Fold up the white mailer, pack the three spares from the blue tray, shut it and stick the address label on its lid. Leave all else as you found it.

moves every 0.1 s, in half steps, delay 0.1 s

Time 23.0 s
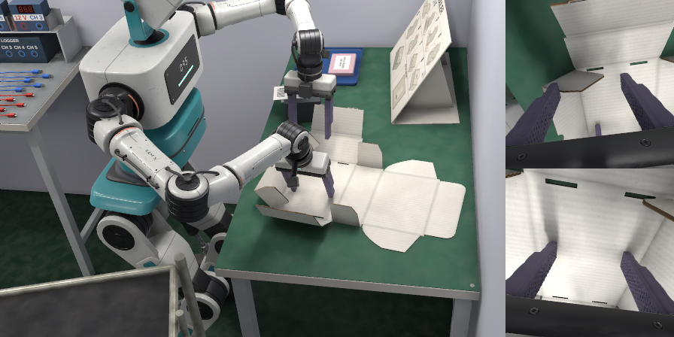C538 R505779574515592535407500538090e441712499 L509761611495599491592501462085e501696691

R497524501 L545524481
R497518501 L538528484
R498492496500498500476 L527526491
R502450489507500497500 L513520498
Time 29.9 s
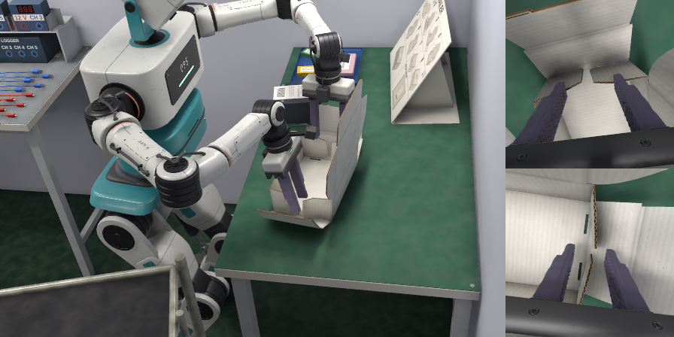C538 R496771551519598493462500407043e439699495 L520763607497599489589498455066e502697686

R503502499500500500500
hold
hold
R502502501
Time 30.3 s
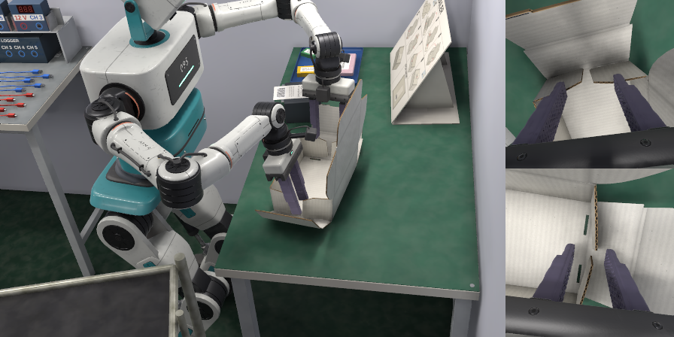C538 R497771551519598492463500407043e439700496 L520763607497599489589498455066e502697686

hold
hold
R503504499
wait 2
R502500501
hold
R503510502500500500487 L497524501
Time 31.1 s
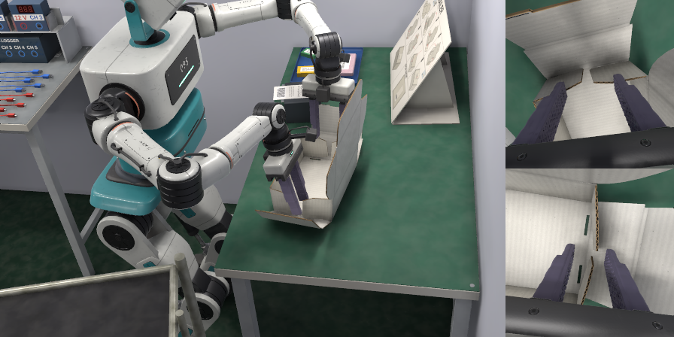C538 R497772551519598492462500407043e440700496 L520763607497599489589498455066e502697686

R508528503 L496524500502498501500
R511540505500502500473 L493524496502496501496
R512542507 L493524493502496504500
R510532506500500500480
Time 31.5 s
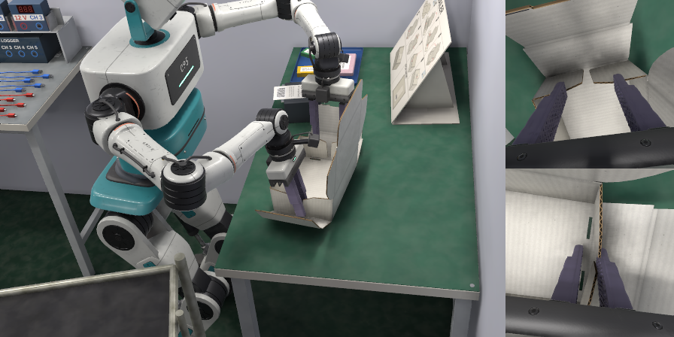C538 R498778552519598492462500408016e441703497 L520763606498599489590498456066e502697686

L496524500
hold
R503510499
hold
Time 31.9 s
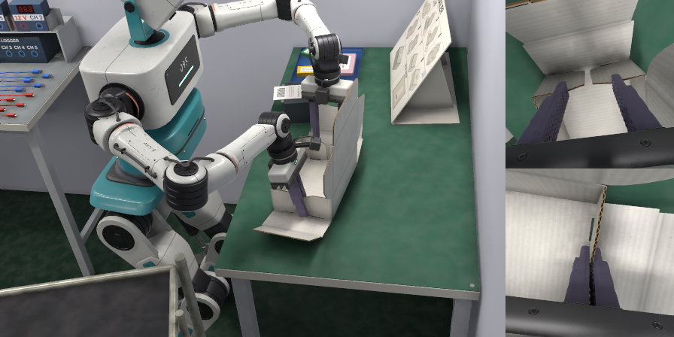C538 R499780553519598492462500408003e442704498 L520763605497599490590498457061e503697685

hold
hold
R503512499
R503514499 L500496507496494495514
R503518499 L505450519488484485500
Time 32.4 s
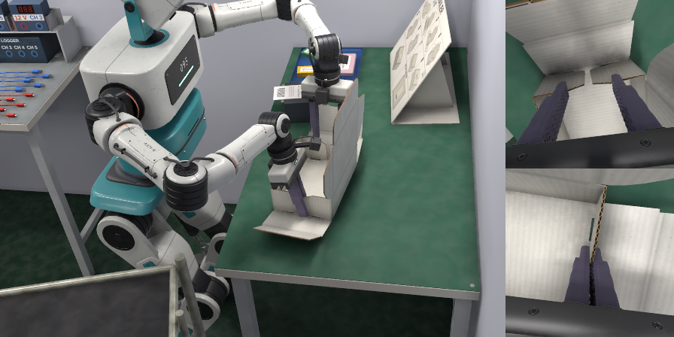C538 R499780553519598492462500408002e442704498 L520763605498599489590498457061e503697685

R503520499 L515412537486484489522e480458570
R503524499 L527408559492494505500
R503528499 L537430577502502515511
R503532499 L543452590506506518500
